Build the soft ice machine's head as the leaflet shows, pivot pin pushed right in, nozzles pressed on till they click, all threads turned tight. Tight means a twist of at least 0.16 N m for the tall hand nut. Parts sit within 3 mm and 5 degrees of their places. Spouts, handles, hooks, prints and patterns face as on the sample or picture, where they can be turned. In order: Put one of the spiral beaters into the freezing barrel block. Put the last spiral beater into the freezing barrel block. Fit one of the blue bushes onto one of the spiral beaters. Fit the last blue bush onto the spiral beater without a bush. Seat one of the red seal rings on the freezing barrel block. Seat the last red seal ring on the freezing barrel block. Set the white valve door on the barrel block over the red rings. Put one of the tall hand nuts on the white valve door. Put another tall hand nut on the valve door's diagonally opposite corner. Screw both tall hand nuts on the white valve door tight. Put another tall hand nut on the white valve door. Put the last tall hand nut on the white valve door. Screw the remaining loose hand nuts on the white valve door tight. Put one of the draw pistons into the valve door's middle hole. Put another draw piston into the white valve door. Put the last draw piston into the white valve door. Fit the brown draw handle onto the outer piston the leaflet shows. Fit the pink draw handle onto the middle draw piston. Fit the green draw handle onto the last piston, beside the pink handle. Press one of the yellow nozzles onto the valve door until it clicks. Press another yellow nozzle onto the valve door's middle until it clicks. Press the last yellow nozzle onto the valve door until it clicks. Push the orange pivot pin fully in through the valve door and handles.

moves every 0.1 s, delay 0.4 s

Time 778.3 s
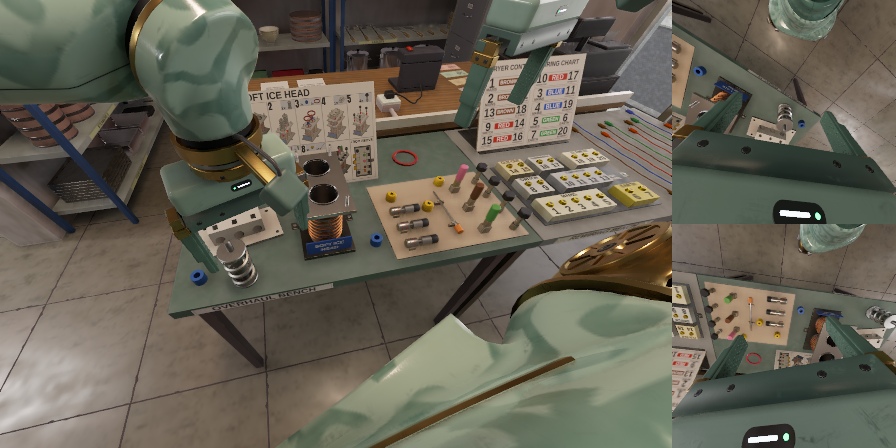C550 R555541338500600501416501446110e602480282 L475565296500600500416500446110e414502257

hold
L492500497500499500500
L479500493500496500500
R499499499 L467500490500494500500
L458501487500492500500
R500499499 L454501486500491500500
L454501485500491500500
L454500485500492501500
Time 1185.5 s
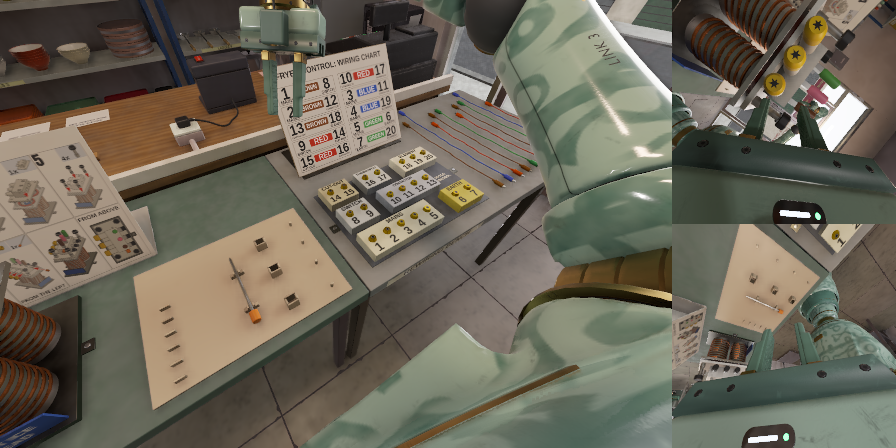C550 R480547348492592462598500480030e545510333 L355571241554528579486410542037e379537158

L536482519498501518500e510498489
L535491529498501516500
L533497535499500514500
L534500538499500514500
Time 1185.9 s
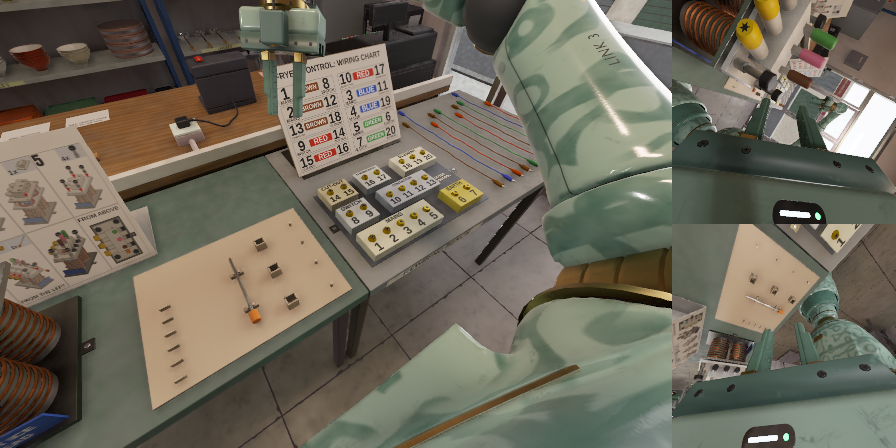C550 R480547348492592462598500480030e545510333 L368554238545544577512411544037e391529141

L534501538499500514500
L533502538499500514500
L533502539498501514500
L532501539498501514500
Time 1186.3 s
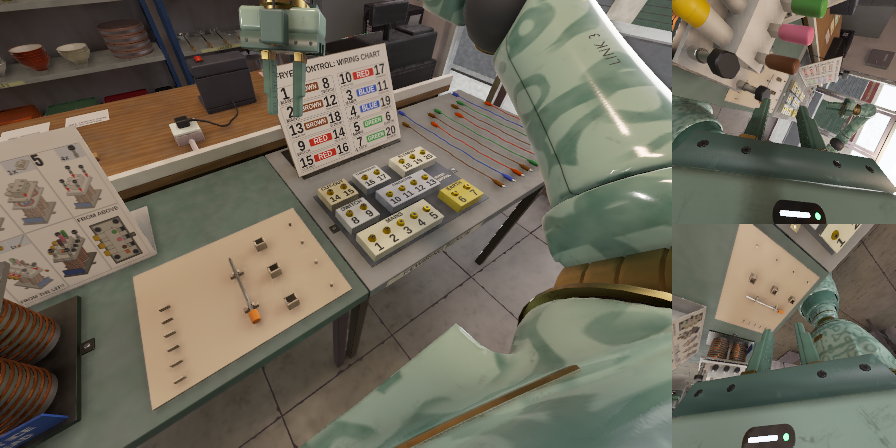C550 R480547348492592462598500480030e545509333 L382551250535555576530417546037e391529142

L532501539499500514500e474512552
L532500538500499515500
L532499538500499515500
L531500539499500514500
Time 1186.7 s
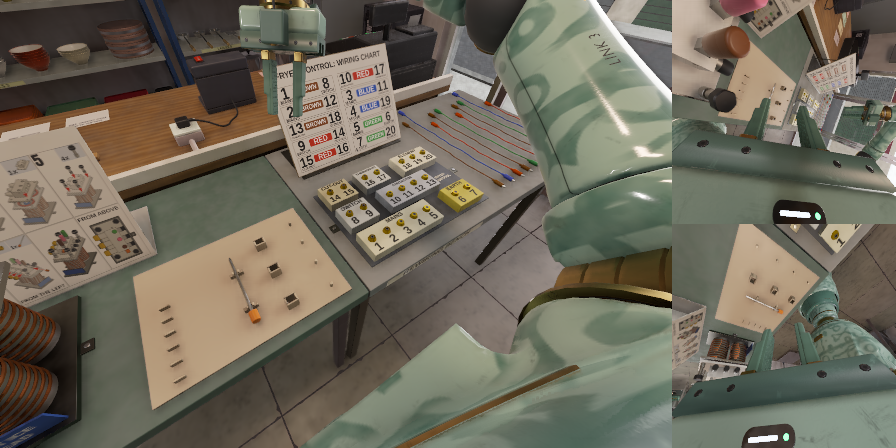C550 R480547348492592462598500480030e545509333 L397552268523563574549427547037e382532154

L530502540499500515500
L528506541499500515500
L524510542499500515500
L519516543499500516500
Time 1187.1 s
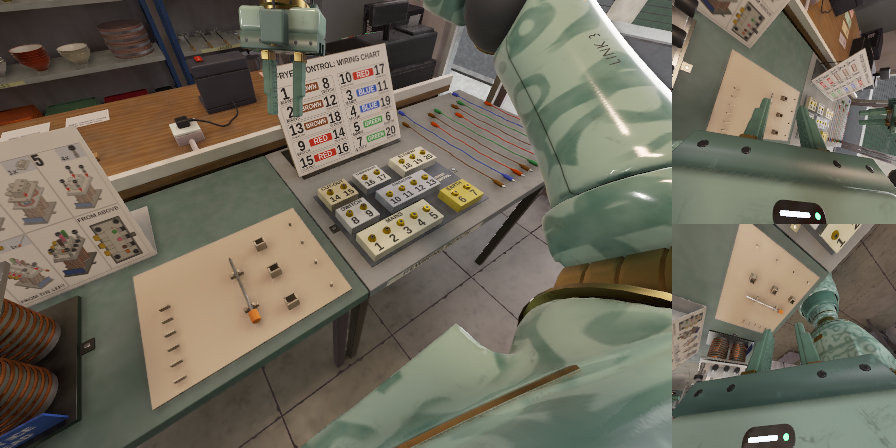C550 R480547348492592462598500480030e545509333 L413552287507568573565441548037e371536189

L515521543499500516500
L511525542498500515500
L508527542498500514500e523493542
L506527542499500514500e527483539
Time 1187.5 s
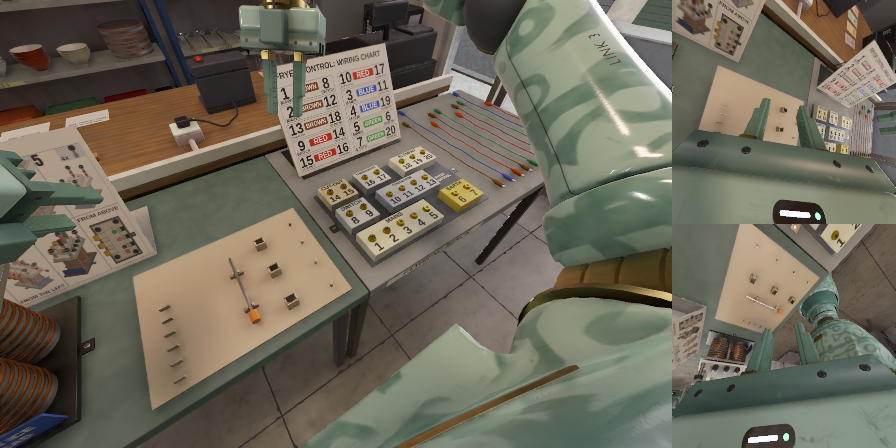C550 R480547348492592462598500480030e545509333 L424557306492569572577459549037e376532219

L506527542499501515500e531479538
L506528542499501515500e536482538
L505526539499500514500e539487536
L503520531499500511500e534489527
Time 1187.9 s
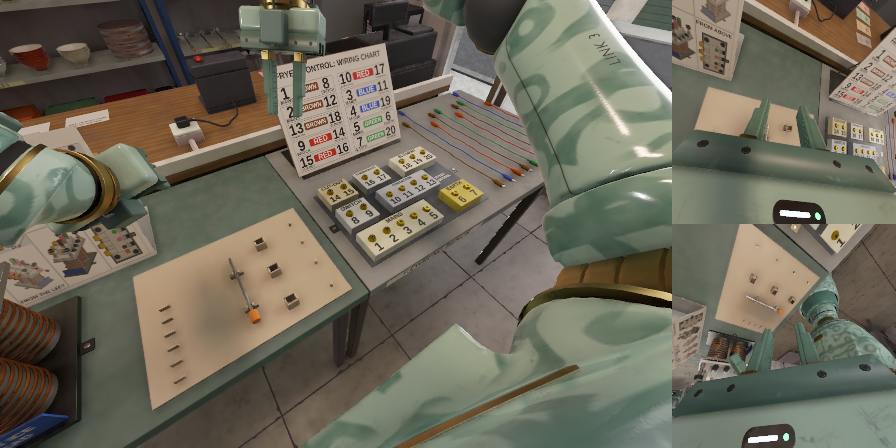C550 R480547348492592462598500480030e545510333 L428567323478568570584476549037e383530235

L501513520499500507500e524494517
L500506509e511497507
Le503499502
L498500499500500500500
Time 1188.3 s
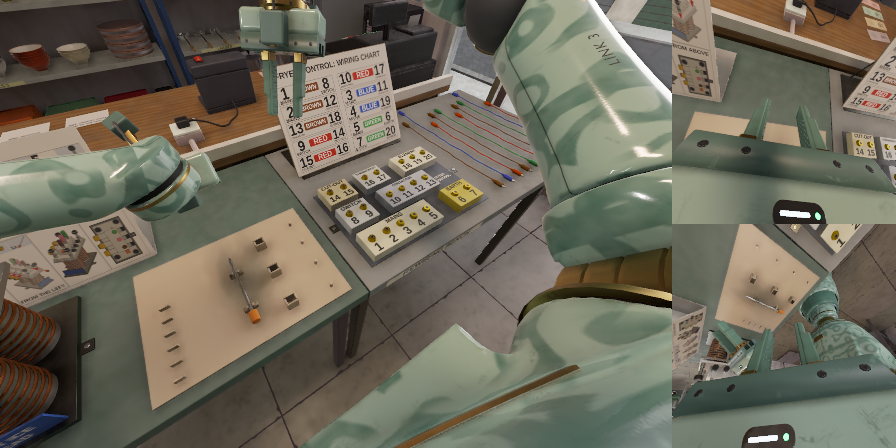C550 R480548348492592462598500480030e545509333 L431579341465563569587495548037e399523252

L499500499
B499500500
B492501500
B480501500
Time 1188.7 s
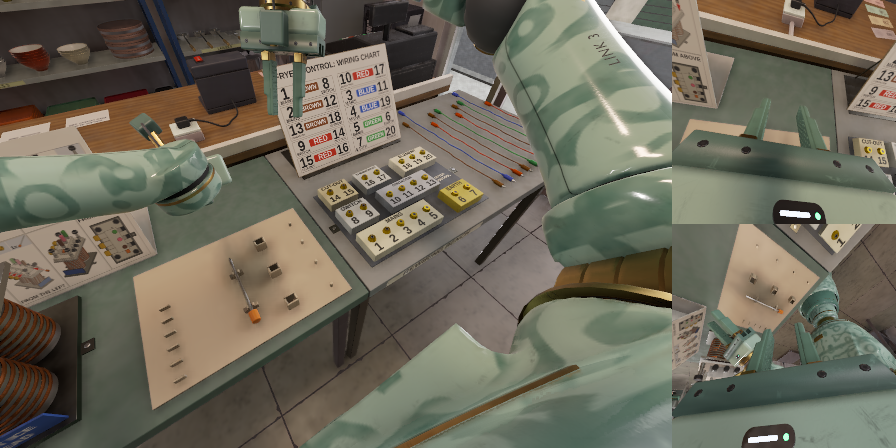C550 R480548348492592462598500480030e545510333 L431581345462562569587499549037e407521257

B467502500
B456503499
B447504499
B443505500
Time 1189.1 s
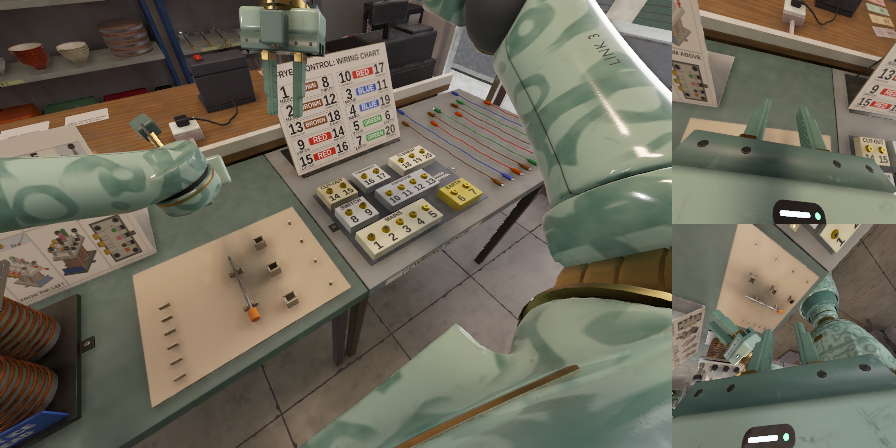C550 R480548347492592461598500480030e545509333 L431582344462562569587499548037e406521257

B440505500
B441504499
B445504499
B452503500
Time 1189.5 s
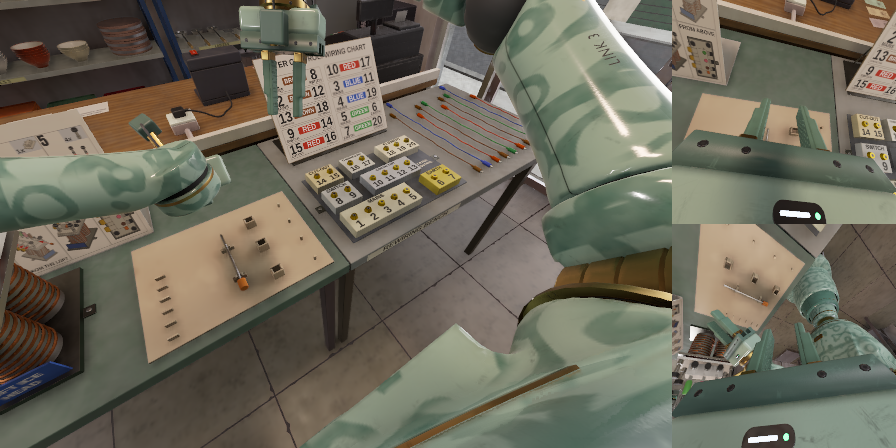C550 R480547348492592462598500480030e545510333 L431581345462562569587499548037e406521257

B462503500
B474502500
B486501500
hold
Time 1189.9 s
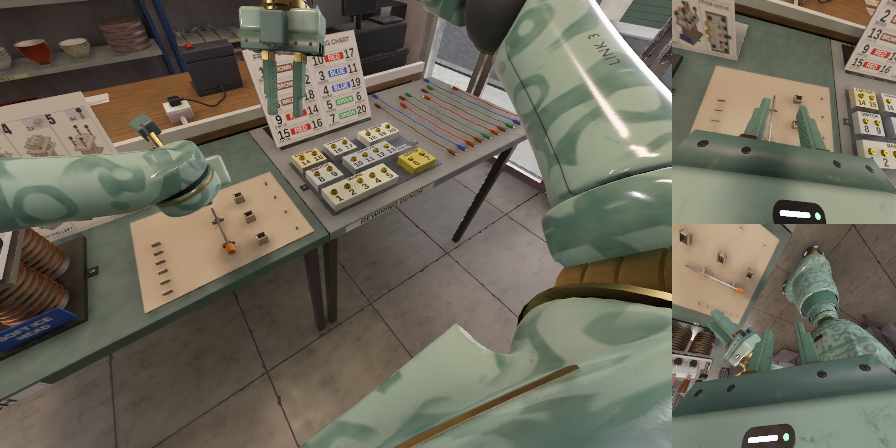C550 R479547348492592462598500480030e543510336 L431581345462561569587499548037e404521260

hold
hold
hold
hold
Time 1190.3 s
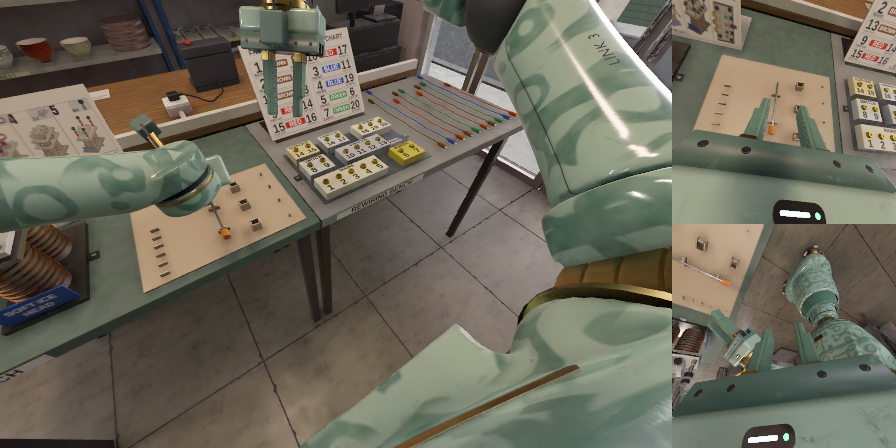C550 R480547348492592462598500480030e545510333 L431581345462561569587499548037e406521257

hold
hold
L500514500e504502503
L500529499e507507506
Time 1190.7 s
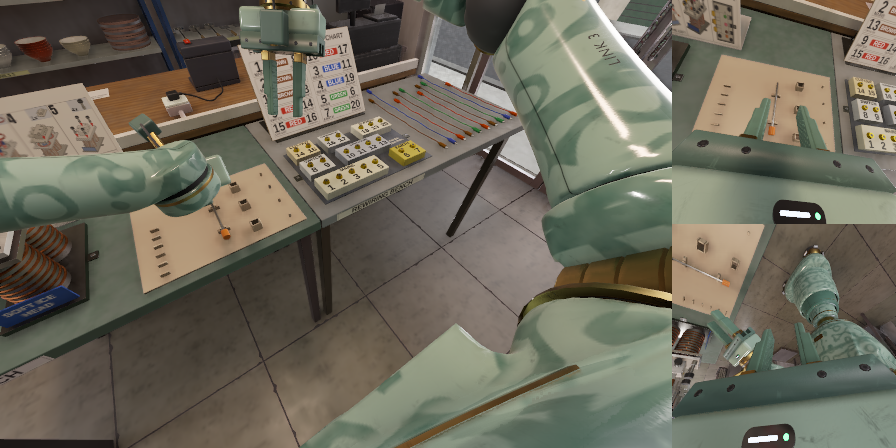C550 R480547348492592462598500480030e545510333 L431581345462562569587499548037e406521257

L500540499
L499548499
L500550499e511526509
L500548499500500501500e518516511
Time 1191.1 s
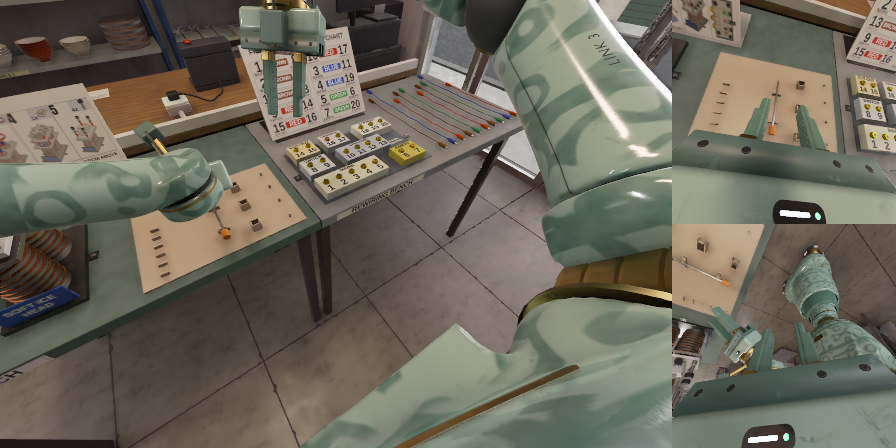C550 R480547348492592462598500480030e545510333 L431586345462562569587499548037e407521258

L501537499e517512509
L500525499e512509506
L500512499
L500503499
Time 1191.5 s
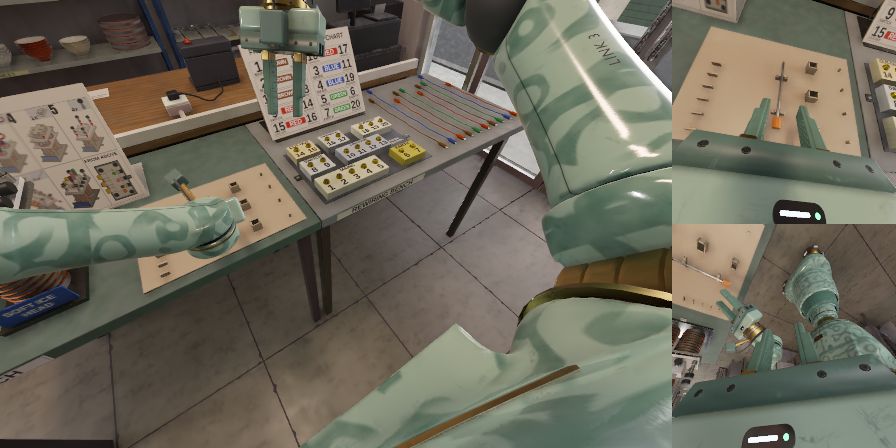C550 R480547348492592462598500480030e545510333 L431607344462562569588500548037e411532261

hold
hold
L500510499499496500500
L500521500499494500500
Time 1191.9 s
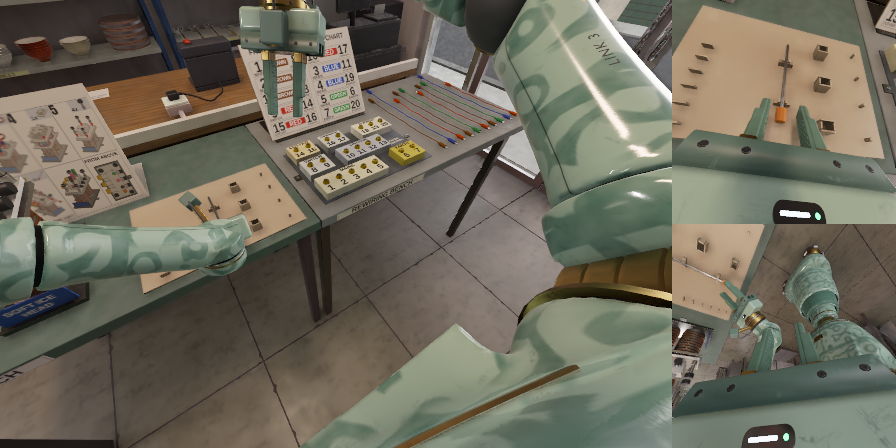C550 R480548348492592462598500480030e545510333 L431617344462561569588500548037e416536264

L500520500499496500500
L500512500
L500506499
hold
hold
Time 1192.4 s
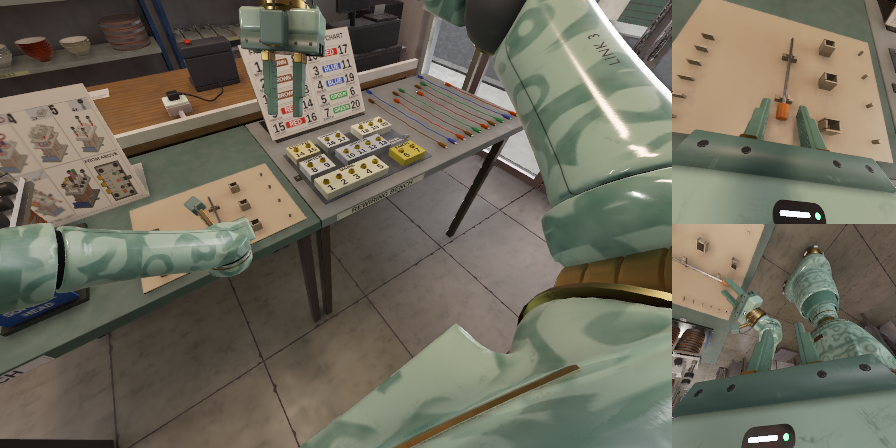C550 R480547348492592462598500480030e545510333 L431622344459562566585501552037e418540265

L501499500500500500462
hold
L500499499
hold
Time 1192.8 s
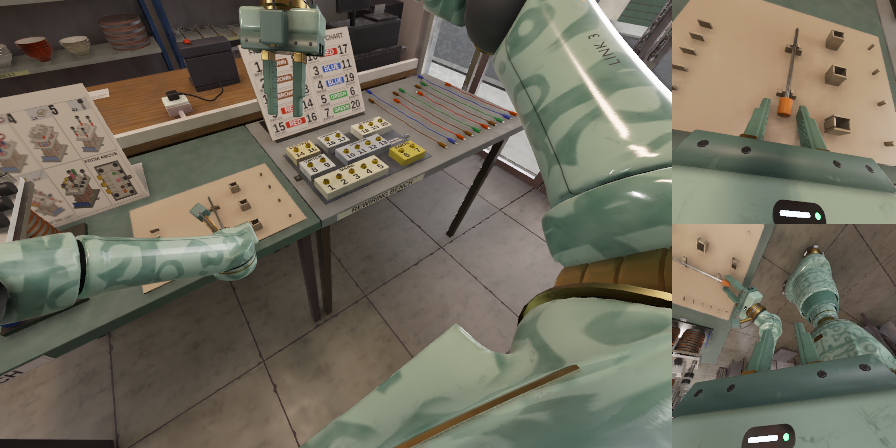C550 R480547348492592462598500480030e545510333 L431625344458563566585501553037e420543265

hold
hold
L500488500
L499475498501500500500
